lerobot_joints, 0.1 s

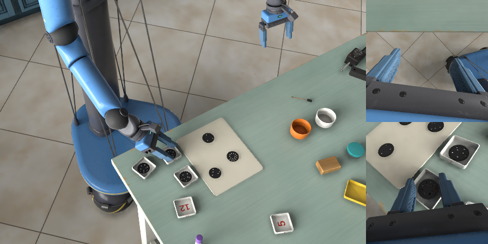R joints 9 -12 78 56 -36 103, 458 -162 23, 67 39 -63, 51 -86 1, 44. L joints 30 4 99 9 -91 124, 466 402 151, 26 -3 -97, -44 -89 -9, 94. Torso joints 845. Base. Camera 989 -751 1342, -36 44 -82, 74 67 3
{"right_j1.pos": 8.6, "right_j2.pos": -12.4, "right_j3.pos": 78.3, "right_j4.pos": 55.9, "right_j5.pos": -36.0, "right_j6.pos": 102.6, "right_grip.pos": 47, "left_j1.pos": 30.1, "left_j2.pos": 4.4, "left_j3.pos": 98.6, "left_j4.pos": 8.6, "left_j5.pos": -91.0, "left_j6.pos": 124.2, "left_grip.pos": 100, "t1.pos": 845.0, "forward.pos": 0.0, "left.pos": 0.0, "turn_left.pos": 0.0}

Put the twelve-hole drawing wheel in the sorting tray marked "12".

{"right_j1.pos": 7.9, "right_j2.pos": -11.9, "right_j3.pos": 76.7, "right_j4.pos": 55.4, "right_j5.pos": -35.1, "right_j6.pos": 103.0, "right_grip.pos": 47, "left_j1.pos": 29.9, "left_j2.pos": 4.6, "left_j3.pos": 98.5, "left_j4.pos": 8.5, "left_j5.pos": -91.1, "left_j6.pos": 124.4, "left_grip.pos": 100, "t1.pos": 844.3, "forward.pos": 0.1, "left.pos": 0.1, "turn_left.pos": 0.0}
